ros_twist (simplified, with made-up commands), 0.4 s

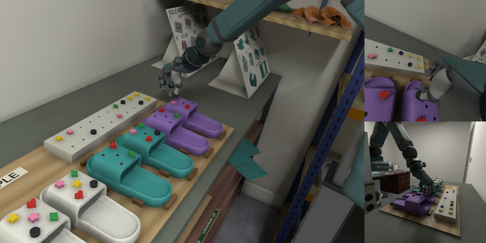R -73 -649 90, 12 -1 -99, -38 -93 -3, 14, tips 18 27 107, 17 68 108, 6 43 74. Base. Camera 680 -155 518, -76 -42 -50, -56 81 16

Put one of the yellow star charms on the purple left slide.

twist: {linear: {x: -0.012, y: -0.160, z: -0.076}, angular: {x: -0.01, y: 0.19, z: 0.28}}
gripper: {position: 0.014}
thumb: {thumb_x: 0.000, thumb_y: 0.000, thumb_z: 0.000}
index: {index_x: 0.000, index_y: 0.000, index_z: 0.000}
middle: {middle_x: 0.000, middle_y: 0.000, middle_z: 0.000}
cmd_vel: {linear: {x: 0.000, y: 0.000}, angular: {z: 0.000}}
